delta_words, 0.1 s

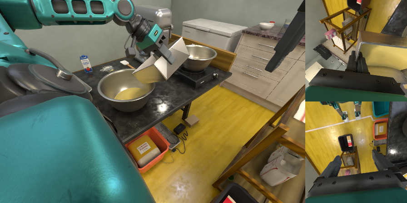R 215 84 136, 0 100 0, -62 0 79, 94. L 63 204 442, 72 70 2, -49 48 72, 7. Camera 544, 0 68 73, 100 0 0

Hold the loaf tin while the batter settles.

R near 1 L left 6 up 8 away 2 tipaway 1 tipright 2 close 7
